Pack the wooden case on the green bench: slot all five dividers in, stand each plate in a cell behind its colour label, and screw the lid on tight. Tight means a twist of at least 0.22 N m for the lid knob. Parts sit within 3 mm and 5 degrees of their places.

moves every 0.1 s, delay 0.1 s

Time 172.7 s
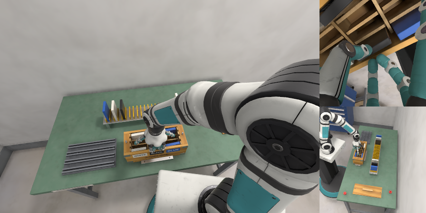C553 R497671321499600498522499402014t500485646i599468641m508512646r492512647l404469642e540532270

Ri510497492r497504500l488496491
Rl493498494
Rt500499500i507498494l496499496
Ri505498495m501501500l494498495
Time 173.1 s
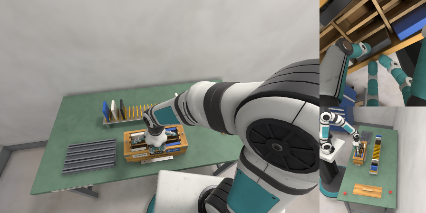C553 R497672321499600498522499402023t500481646i608465634m511515646r489516647l394466635e540532270

Ri504499496l494498494
Rl495498496
hold
hold
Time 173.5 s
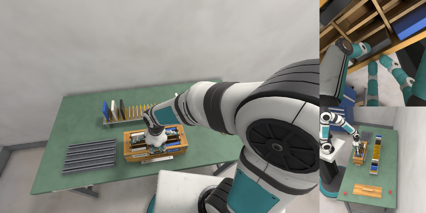C553 R497672321499600498522498402024t500480646i612464629m512516646r489516647l388463629e540532270

R499489501500501500500
R495480505500504500500t500498500m501501500r499502500
R483477515500513500500m501502500
R471479526500522499500t500498500
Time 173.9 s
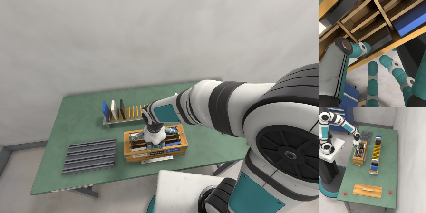C553 R495666323499600498517499401025t500480646i612464629m512517646r488517647l387463629e542532268

R463484533500527499500r499501500
R461488535500529500500
R461490536500529500500
R462490535501529500500
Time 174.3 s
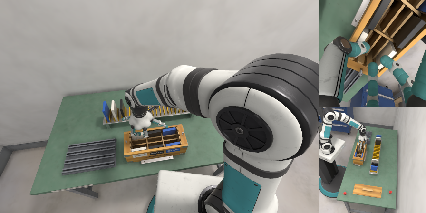C553 R479660337500600498476498403028t500478646i613464629m513518646r487518647l387463629e534535276

R461490535501530500500
R461489534501530500500
R461490534501529500500
R461490535501529500500
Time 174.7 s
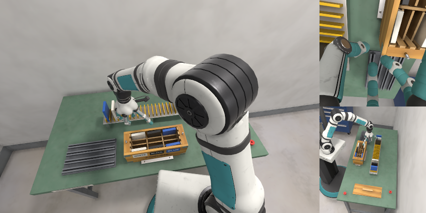C553 R461655353500600499436500423028t500478646i613464629m513518646r487518647l387463629e523542287

R461489535501530501500
R461489534501530501500
R461490534500529500500
R463493532501527500500
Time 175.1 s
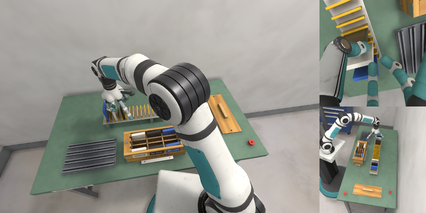C553 R445652366500600500411500454028t500478646i613464629m513518646r487518647l387463629e512553297

R474503523501519501500
R487511511501511501500
R497509503
R500502500
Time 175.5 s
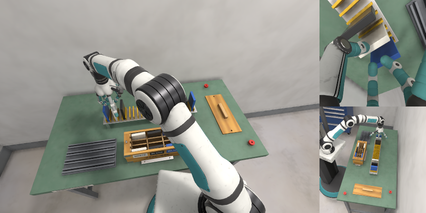C553 R433654376501600500401501483028t500478646i613464629m513518646r487518647l387463629e503566305

hold
hold
R501506498
R501512498
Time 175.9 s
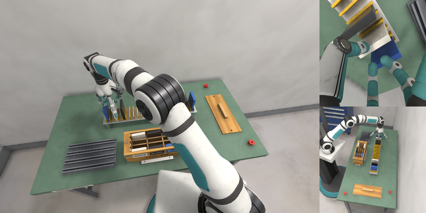C553 R433654377500600500401500483028t500478646i613464629m513518646r487518647l387463629e503567306

R501515498
R501513499t500501500m499499500r501499500
R501508499t500504500m498496500r503496500
R501503499
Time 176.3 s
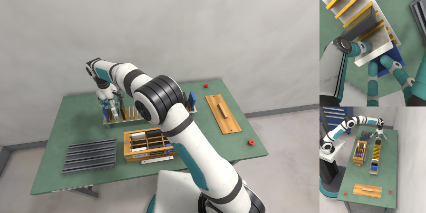C553 R433661377500600500401500483027t500479646i613464629m512518646r487518647l387463629e502568307

Rt500504500m497496500r503496500
Rt500504500m497496500r503496500
Rt500504500m497496500r503496500
Rt500505500m497496500r503495500
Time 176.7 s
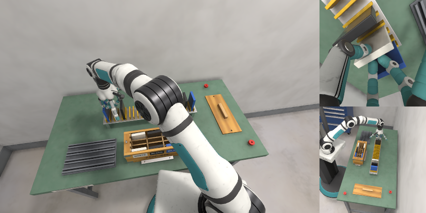C553 R433661377500600500401500483017t500484646i613464629m510513647r491513647l387463629e502569307

Rt500499500m497495500r502497500
Rt500505497i499500501m497496497r503495497
Rt500511493i497501503m495492494r506492493l503501503
Rt500517490i495501505m493490491r507489491l507502506
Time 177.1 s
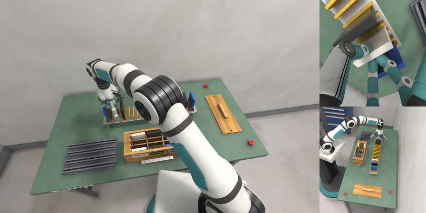C553 R433661377500600500401500483013t500484647i612464629m508511648r492511648l387463629e502569307

Ri494502505m494490493r507490493l507503506
Ri494502505m494490493l507502506
R501497498i494502505r506489494l506502505
Ri494502504l506502505
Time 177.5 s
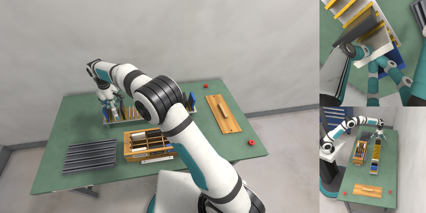C553 R433661377500600500401500483011t500486646i606466635m507511646r493511646l395466636e502569307

Ri494502504r505489493
Ri494502504
Ri493502504
hold
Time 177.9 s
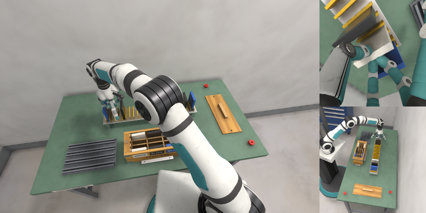C553 R433661376500600500401500483011t500486646i599468640m507511646r493511646l400467640e502569307

R501493498i493502504r505489493
R501485498i494502503m495489493
R502477492500503500500
R504470480500509500500
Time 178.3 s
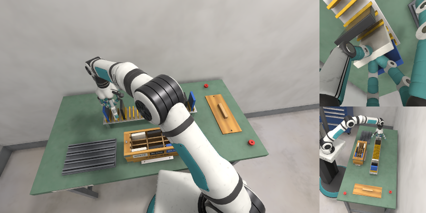C553 R433658376500600500401500484011t500486646i591470644m507511646r493511646l400468640e502568306

R506470467500515500500
R509474459500519500500
R513480459500522500500
R519486464500525500500
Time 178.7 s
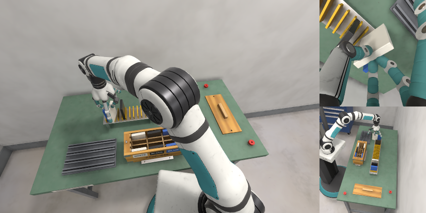C553 R436646362500600500400500508011t500486646i590471645m507510646r493510646l400468640e508556297

R524492471499527500500
R527495477499527500500r504488493
R529497480499527500500
R529498480499527500500m496489493
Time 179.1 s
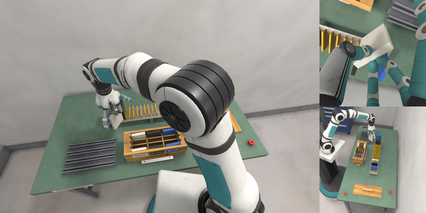C553 R447644350500600500411500546010t500486646i590471645m507510646r493510646l400468640e517545287

R528497480499527499500
R528497480499526499500
R528498480500526499500
R528498480500527500500
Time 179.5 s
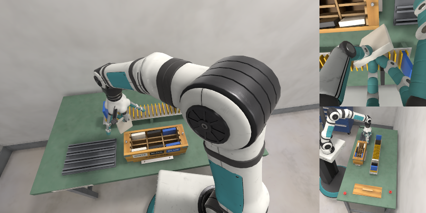C553 R459643342500600499437501578010t500486646i590471645m507510646r493510646l400468640e526538280

R528497480499527500500
R528497480499527499500
R523500484500522499500
R516505489500514499500m497489494r503488493
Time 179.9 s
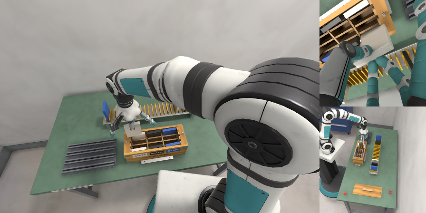C553 R470643334500600499473501596010t500486646i590471645m507510646r493510646l400468640e535534272

R509506494499507500500
R503503498499503500500
R501500500
hold
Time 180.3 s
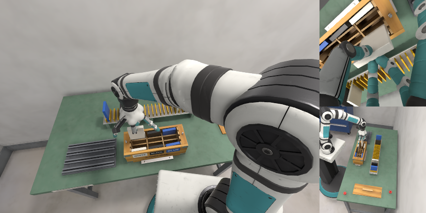C553 R473645332500600498483502599011t500486646i590471645m507510646r493510646l400468640e537533270

hold
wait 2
R501500500
hold
hold
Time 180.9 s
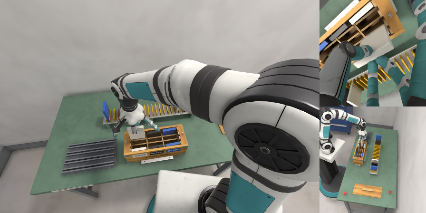C553 R473646332500600498483502599011t500486646i590471645m507510646r493510646l400468640e537533271

hold
R501501500
R501504500499500499500
R501511500
R501519500m498489495r502488494
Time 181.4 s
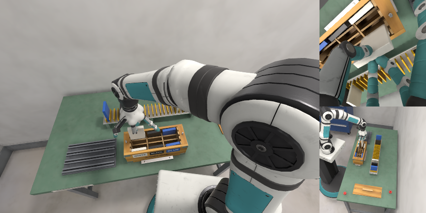C553 R473647332501600498483503598011t500486646i590471645m507510646r493510646l400468640e536533272

R502531499
R501540499
R502543497502500500500
R502538495504500501500
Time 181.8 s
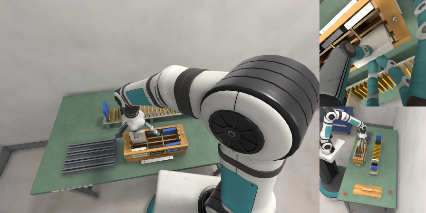C553 R474660332501600497483503598011t500486646i590471645m508510646r493510646l400468640e530536277

R503527495504500501500
R502516496
R501509498
R501506499
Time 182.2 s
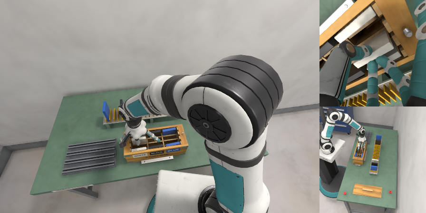C553 R474673331501600501483499599011t500486646i590471645m508510646r493510646l400468640e526538281

R501503500
hold
hold
Rt500516491m498488494
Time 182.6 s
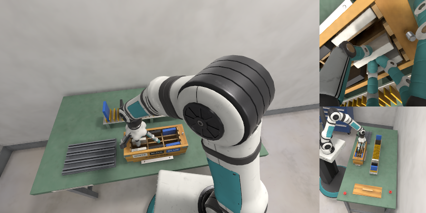C553 R474675331501600501483499599011t500486646i590471645m508510646r493510646l400468640e525539281

R501499499t500512493m498492495r502491495
Rt500504498m500497499r500497499
Rt500499500m500501500r500501500
hold
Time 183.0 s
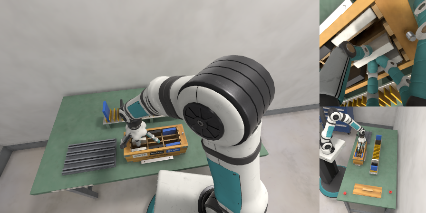C553 R474676331501600501483499599011t500485646i590471645m508511646r493511646l400468640e525539282

Rm501501500r499501500
Rt500500499
hold
R501496499
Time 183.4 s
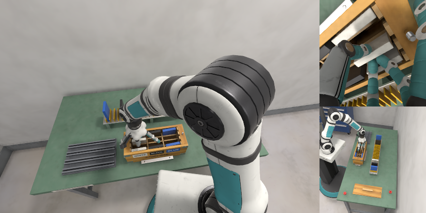C553 R474675331501600501483499599015t500483647i590471645m508512647r492512647l400468640e525539282

R501492499
R501491499i503499499l498499499
R501492499i511496494m501501500r499501500l493498495
Rt500500501i513496492l494498496
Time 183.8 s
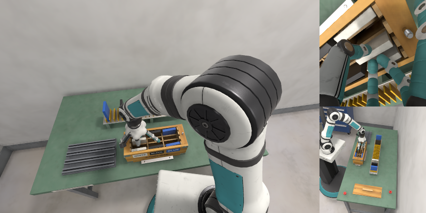C553 R474673331501600502483499599015t500484646i590471645m509512646r492512647l400468640e526538280

R500497500i515495490
Ri512496491r499501500l492498493
R501499499i510497493l493498494
Ri506498495l493498494
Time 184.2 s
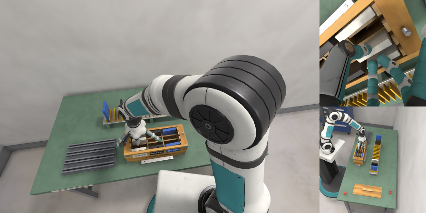C553 R474672331501600501483499599017t500483647i606465635m509513646r491513646l394466635e527538280

R501500501500501501500
R500501503499502501500
R500502502i501500499
R501504500
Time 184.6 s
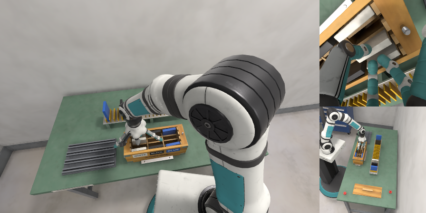C553 R474672332500600501484499599017t500484647i612463630m510513646r490514646l387464629e526538281

R501505499
R501505499
R501504499i502499498
R501503499
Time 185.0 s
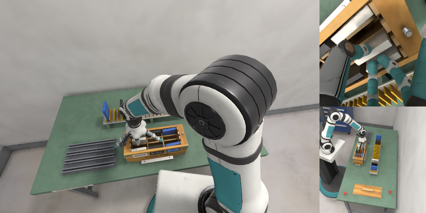C553 R474674332500600500485500599017t500484647i611464631m510513646r490514646l387464629e525539282

R501502499
Ri501500499
Rm501501501
hold
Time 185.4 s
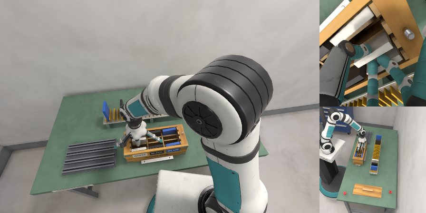C553 R474676332500600501485499599017t500483647i613463629m509513646r490514646l387464629e525539282

Rt500502500m500500501r501499500
Rt500506500m497497500r503496500
hold
Rt500500499m500501500r501498500
Rt500506496i500500499m497495497r503496497l501500501
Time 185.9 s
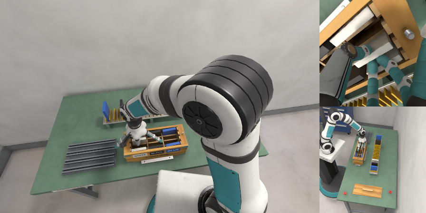C553 R474676332500600501485499599014t500486648i611464631m509512647r491512647l387464629e525539282

Rt500512492i498501502m494491494r505492494l504501504
Rt500517490i495502504m492488492r507489492l507502506
Ri494502505l507502506
Ri494502505m494489493l506502505
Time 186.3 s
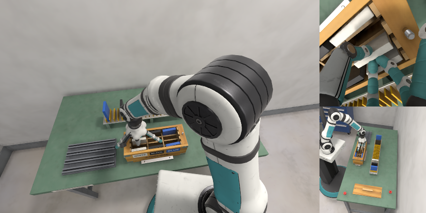C553 R474676332500600500485500599011t500486646i608465634m507511646r493511646l390464632e525539282

R501497500i494502505l506502505
R501495500i494501504l506502505
R500494500i497501502l505502504
R499496499500498500500
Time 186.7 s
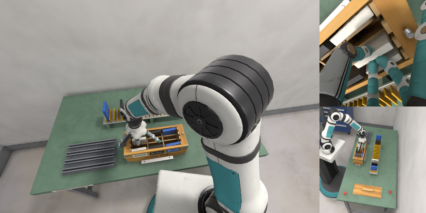C553 R474675332500600500485500599011t500487646i601467639m507511646r493511646l397467638e525539282

Ri498501501m494488493l501500501
R500500500500498500500
Ri496501502m495488493r505489493
Ri496501502
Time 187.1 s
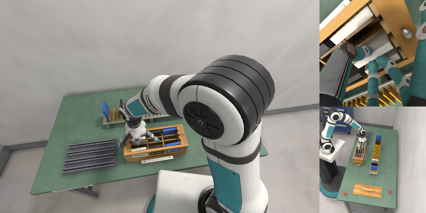C553 R474675332500600500482500598011t500487646i598468641m507511646r493511646l401468641e525539282

Ri496501502
Rt500515491i496501502
Rt500512494m496491495r504492495
Rt500504498i501500500m499497498r501497498l499500500
Rt500499500i502499499m500501500r500501500
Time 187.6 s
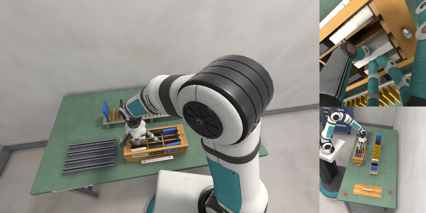C553 R474675332500600500482500598011t500486647i593470644m508511646r493511646l402468641e525539282

R501499499
Rt500500499i501500499m501501500r499501500
Rt500499500l501500501
R501498499t500499500
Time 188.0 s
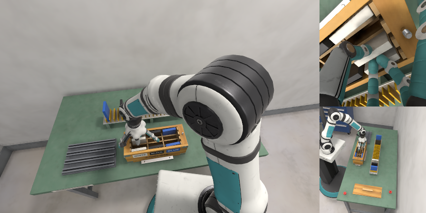C553 R474675332500600500482500598014t500485647i594469643m508512646r492513646l401468641e525539282

R501496499l501500501
R501493499
R501492499i503499498l497499498
R501493499i510497493m501501500r499500500l494498495
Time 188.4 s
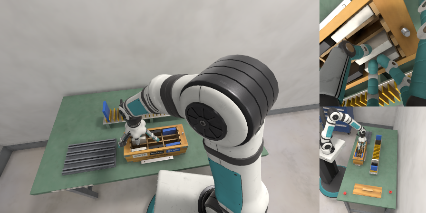C553 R474673332500600500482500598016t500484647i595469642m509513646r492513646l402468641e526539281

R501495499i512496492l489496491
Ri511496492
Rt500499500i508497494
Ri506498495l495499496
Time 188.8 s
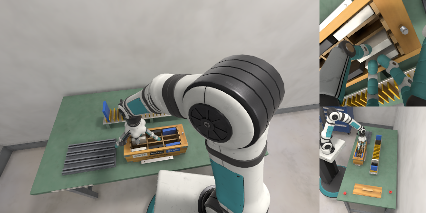C553 R474671332500600500482500598017t500484647i607465634m509514646r491513646l396466636e526538280

R500499500l496499497
R497493503500497500500i503499497l496499497
R493488506500493500500t500498500m501501500r498502500l496499497
R483487514500485500500t500495500m503504500r496505500l496499496
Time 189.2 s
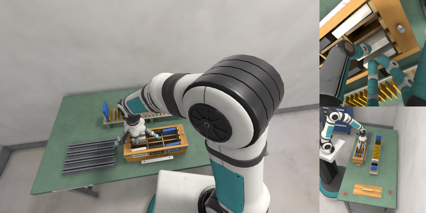C553 R473670333500600500480500598017t500483647i612464630m510514646r491513646l392465634e526538280

R474488522500477500500l496499496
R470489525500473500500
R469488525500473500500
R470488525500473501500m501501500
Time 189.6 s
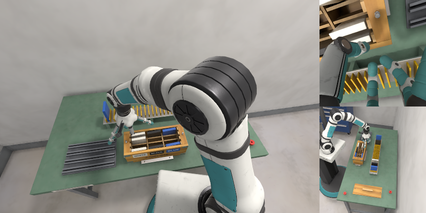C553 R461665342500600500447500585027t500478647i613463629m512517646r487518646l388464630e522541284

R470488526500473501500
R470489526500473500500
R469489525501473500500
R470488525501473501500
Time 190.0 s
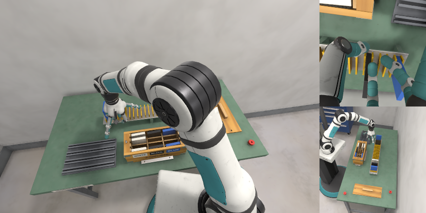C553 R447660354501600500417501556028t500478647i613463629m513518646r487518646l388464629e514548291

R470488525500473501500
R470488525500473500500
R470488525501473500500
R470488525501474501500
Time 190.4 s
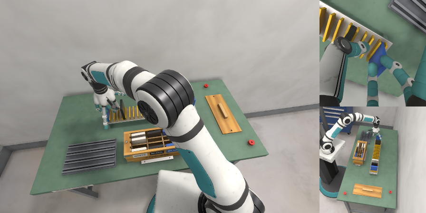C553 R433655365501600500402501518028t500478647i613463629m513518646r487518646l388464629e505558299

R471490523500475501500
R479497517500481500500
R488503509501489501500
R496503503501496501500
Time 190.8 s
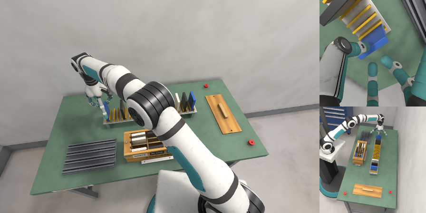C553 R422653374501600499401501485028t500478647i613463629m513518646r487518646l388464629e497573306

hold
hold
hold
R501506499
R501512499
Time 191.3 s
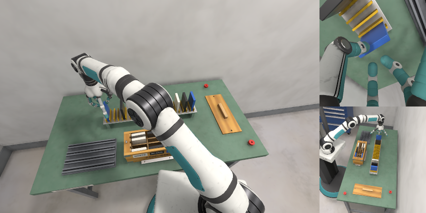C553 R421654375500600500401500483028t500478647i613463629m513518646r487518646l388464629e496575306

R501515498
R501513499t500502500m499499500r501499500
R501509499t500505500m497496500r502497500
R501504499t500505500
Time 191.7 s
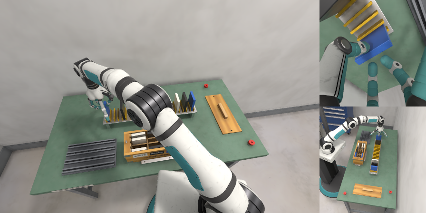C553 R421660375500600500401500484028t500478647i613463629m513518646r487518646l388464629e496576307

Rt500505500m497496500r503497500
Rt500505500m497496500r503497500
Rt500505500m497496500r503497500
Rt500506500m497496500r502496500
